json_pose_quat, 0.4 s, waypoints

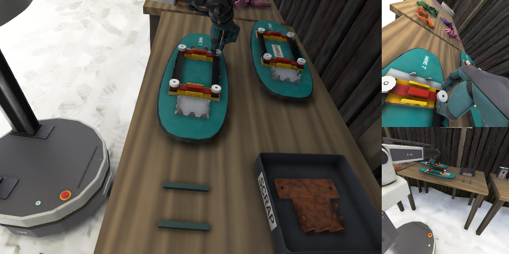R 763 118 924, 0 -1 -100, 37 93 -1, 32, tips 15 24 121, 23 71 123, 7 71 123, -8 31 78, -18 32 70. Base. Camera 705 -640 1338, 1 68 -73, 99 10 10
{"arm": {"position": [0.763, 0.118, 0.924], "rotation": [0.003, 0.189, 0.982, -0.007], "gripper": 0.032, "thumb": [0.015, 0.024, 0.121], "index": [0.023, 0.071, 0.123], "middle": [0.007, 0.071, 0.123], "ring": [-0.008, 0.031, 0.078], "little": [-0.018, 0.032, 0.070]}, "base": [0.000, 0.000, 0.000]}

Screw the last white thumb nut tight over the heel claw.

{"arm": {"position": [0.765, 0.117, 0.920], "rotation": [-0.002, -0.241, 0.970, -0.002], "gripper": 0.033, "thumb": [0.015, 0.024, 0.122], "ring": [-0.009, 0.031, 0.077], "little": [-0.018, 0.033, 0.070]}}
